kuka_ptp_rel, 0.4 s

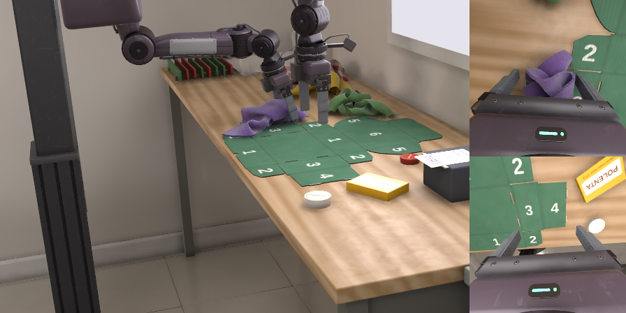R joints 87 54 -107 97 -71 -4 132, 470 -284 151, 0 0 -100, 0 -100 0, 110. L joints 11 8 -10 81 -26 -74 36, 550 176 33, 26 0 -97, 0 -100 0, 110. Torso joints 893. Base. Camera -52 -1795 585, 20 93 -31, 97 -24 -7

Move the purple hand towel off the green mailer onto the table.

L: PTP_REL {A1 -0.30, A2 0.24, A3 -0.16, A4 0.08, A5 0.22, A6 0.72, A7 0.03}
L: GRIP(70.0)
